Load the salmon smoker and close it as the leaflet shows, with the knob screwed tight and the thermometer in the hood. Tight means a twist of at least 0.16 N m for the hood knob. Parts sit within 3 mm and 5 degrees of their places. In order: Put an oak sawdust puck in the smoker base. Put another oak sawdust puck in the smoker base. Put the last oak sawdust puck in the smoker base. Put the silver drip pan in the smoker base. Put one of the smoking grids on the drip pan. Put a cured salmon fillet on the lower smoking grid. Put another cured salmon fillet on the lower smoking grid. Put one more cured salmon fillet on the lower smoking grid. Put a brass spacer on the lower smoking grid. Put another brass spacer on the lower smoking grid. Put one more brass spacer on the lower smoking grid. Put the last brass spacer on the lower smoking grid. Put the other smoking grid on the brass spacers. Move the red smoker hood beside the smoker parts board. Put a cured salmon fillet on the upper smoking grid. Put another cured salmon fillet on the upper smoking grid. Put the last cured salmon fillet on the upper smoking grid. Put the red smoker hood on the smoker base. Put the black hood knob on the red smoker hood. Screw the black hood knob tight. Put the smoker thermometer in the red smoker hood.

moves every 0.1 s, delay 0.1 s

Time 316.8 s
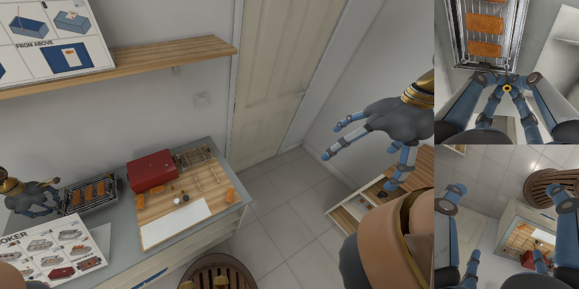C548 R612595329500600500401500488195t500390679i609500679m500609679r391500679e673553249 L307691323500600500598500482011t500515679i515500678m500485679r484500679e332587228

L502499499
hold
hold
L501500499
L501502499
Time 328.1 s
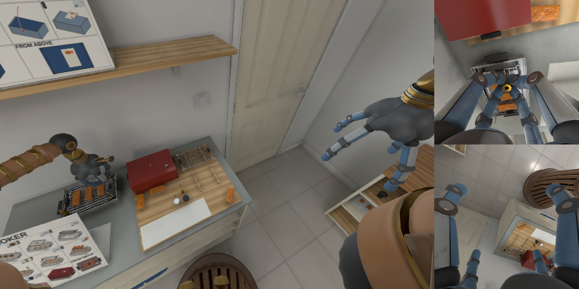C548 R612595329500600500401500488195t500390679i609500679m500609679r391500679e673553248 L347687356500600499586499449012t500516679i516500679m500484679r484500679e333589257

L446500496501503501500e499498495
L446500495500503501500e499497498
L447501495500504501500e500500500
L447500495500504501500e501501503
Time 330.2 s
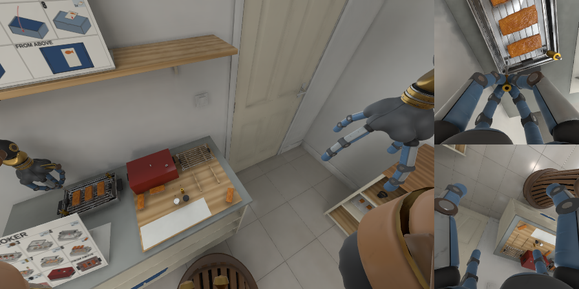C548 R612595329500600500401500488195t500390679i609500679m500609679r391500679e673553248 L293691353500600500579500438012t500516679i516500679m500484679r484500679e335591262

L501502500
L501505500
L501506499
L501507498
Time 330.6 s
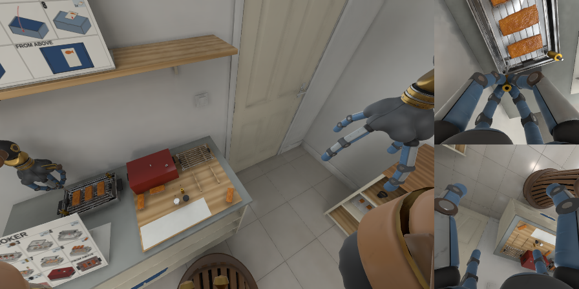C548 R612595329500600500401500488195t500390679i609500679m500609679r391500679e673553248 L293693353500600500579500438012t500516679i516500679m500484679r484500679e335592263

L501508498
L501512499
L501515499
L501519499
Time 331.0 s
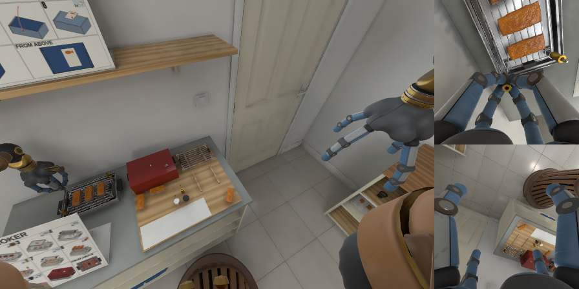C548 R612595329500600500401500488195t500390679i609500679m500609679r391500679e673553248 L293698353500600500579499438012t500516679i515500679m500484679r484500679e337596264

L501520499e505510508
L501517499e504506508
L501510499e504506504
L501504499e502503504
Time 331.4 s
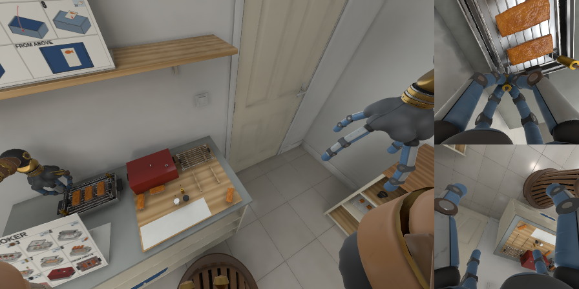C548 R612595329500600500401500488195t500390679i609500679m500609679r391500679e673553248 L293706353500600500579499438012t500516679i515500679m500484679r484500679e338599266

Le501501502
hold
hold
Lt500491495i487501493m500513493r513501493
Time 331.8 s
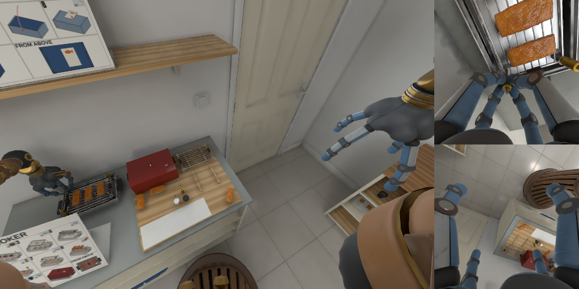C548 R612595329500600500401500488195t500390679i609500679m500609679r391500679e673553248 L293707353500600500579500438012t500516679i515500679m500484679r484500679e338600266

Lt500497499i495500498m500504498r505500498
Lt500501500i501500500m500499500r499500500
Lt500501500i501500500m500499500r499500500
Lt500502499i502500499m500498499r498500499
Lt500502499i502500499m500498499r498500499
Lt500506499i506500499m500494499r494500499
Lt500506500i507500500m500494500r494500500
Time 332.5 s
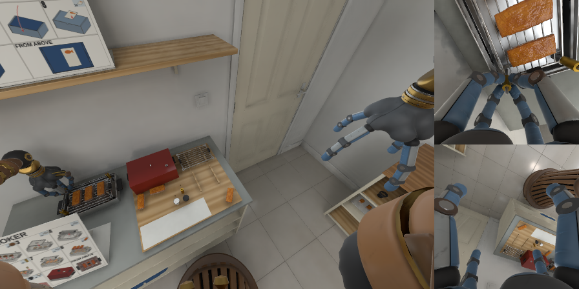C548 R612595329500600500401500488195t500390679i609500679m500609679r391500679e673553248 L293707353500600500579500438018t500519678i518500679m500481679r481500679e338600266

hold
Lt500502501
hold
hold
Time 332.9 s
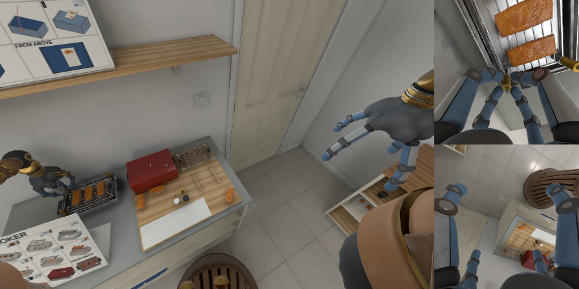C548 R612595329500600500401500488195t500390679i609500679m500609679r391500679e673553248 L293707353500600500579500438029t500525679i525500679m500476679r475500679e338600266

L501487499
L503474499
L513463500501498500500
L526461500500497500500e491477483
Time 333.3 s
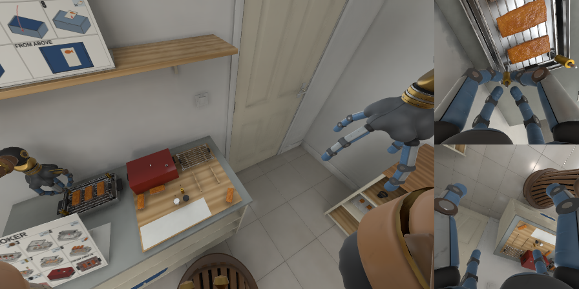C548 R612595329500600500401500488195t500390679i609500679m500609679r391500679e673553248 L294700353500600500579500439030t500525679i525500679m500475679r475500679e337597264

L539472499500496500500e492481486
L550487500500495499500e496492486
L555496501500494499500e498499491
L556499501499494499500e499499497
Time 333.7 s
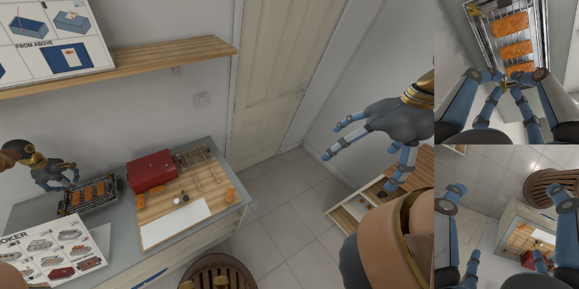C548 R612595329500600500401500488195t500390679i609500679m500609679r391500679e673553249 L312690354499600501583501444030t500525679i525500679m500475679r475500679e333590256

L556500501499494499500e500501499
L555500501500494499500e501504501
L555500500500494499500e502505503
L555500500500495499500e502505505
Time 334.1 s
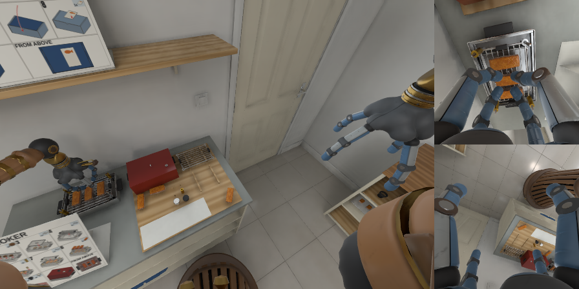C548 R612595329500600500401500488195t500390679i609500679m500609679r391500679e673553249 L336690354499600500588501453030t500525679i525500679m500475679r475500679e333590253

L555501501500495499500e503507509
L555501501500494499500e504509512
L555500501500494499500e504507514
L554500500500494499500e505508517
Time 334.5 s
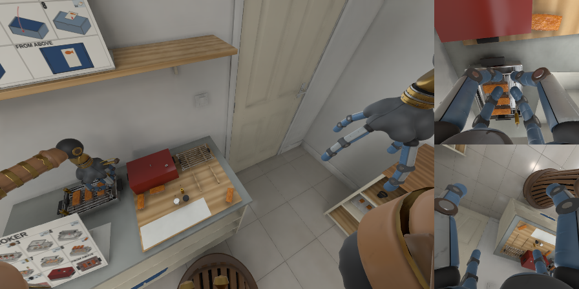C548 R612595329500600500401500488195t500390679i609500679m500609679r391500679e673553249 L361691355499600501592501461030t500525679i525500679m500475679r475500679e334592257

L554500500500494499500e507510520
L554500500500494499500e508511521
L554500501500495499500
L554500500499495499500
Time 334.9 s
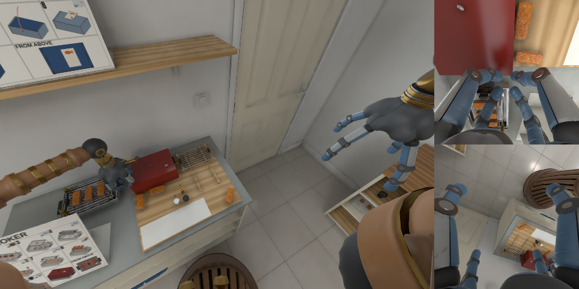C548 R612595329500600500401500488195t500390679i609500679m500609679r391500679e672553248 L385691355500600501595501470030t500525679i525500679m500475679r475500679e336596264

L554500500500494500500e513514528
L554500501500494500500e514512529
L554500501500494499500e517514530
L553500500500494499500e519515531
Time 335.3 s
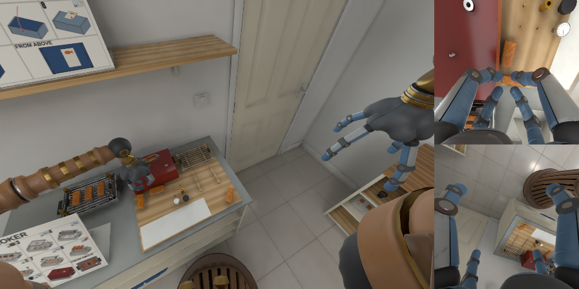C548 R612595329500600500401500488195t500390679i609500679m500609679r391500679e672553248 L409691356500600500598500479030t500525679i525500679m500475679r475500679e342602276

L554500500500495500500e521516532
L553500500500495500500e524516533
L553502500500494499500e526516532
L552506500500494500500e529518531
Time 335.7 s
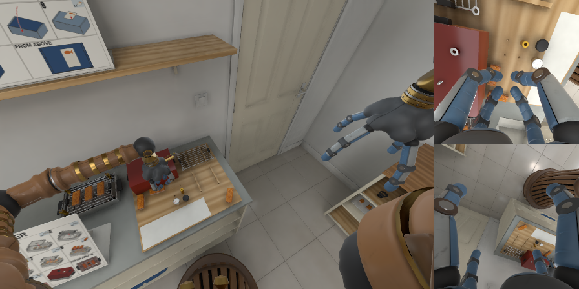C548 R612595329500600500401500488195t500390679i609500679m500609679r391500679e672553248 L433691356500600500599500487030t500525679i525500679m500475679r475500679e351609290

L544517500501495500500e528521524
L533528500501497499500e525522515
L518529499500498499500e516518506
L505523498
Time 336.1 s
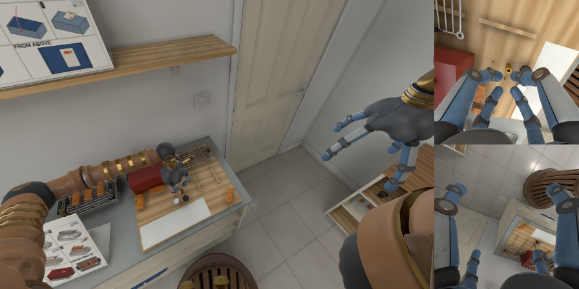C548 R612595329500600500401500488195t500390679i609500679m500609679r391500679e672553248 L451701357500600500600500494030t500525679i525500679m500475679r475500679e363618300

L500512499
L499503499
hold
hold
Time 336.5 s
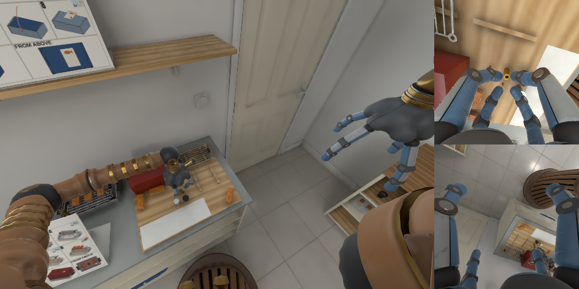C548 R612595329500600500401500488195t500390679i609500679m500609679r391500679e672553248 L452705357500600500600500495030t500525679i525500679m500475679r475500679e365621301

L499500499
hold
L498500498
L497500498
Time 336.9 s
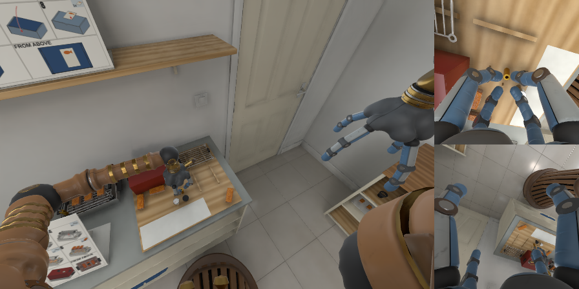C548 R612595329500600500401500488195t500390679i609500679m500609679r391500679e672553248 L452705357500600500600500495030t500525679i525500679m500475679r475500679e365621300

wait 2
L499500499
hold
L499502499500499500500
L500509498501497500500
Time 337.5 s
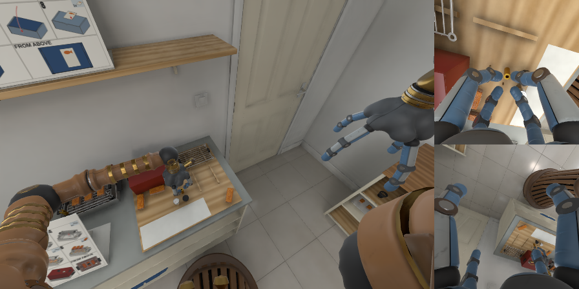C548 R612595329500600500401500488195t500390679i609500679m500609679r391500679e672553248 L451706357500600500600500495030t500525679i525500679m500475679r475500679e365621300

L500515498501496500500
L499519498500497500500e505509498
L499519498500498500500e505507499
L499515499e504506499
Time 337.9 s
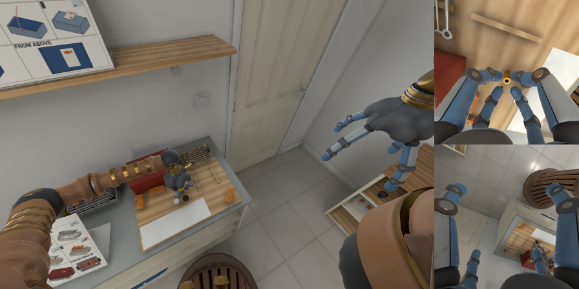C548 R612595329500600500401500488195t500390679i609500679m500609679r391500679e672553248 L452712356500600500600500499030t500525679i525500679m500475679r475500679e366625299

L499510499e503504499
hold
L500500499
hold
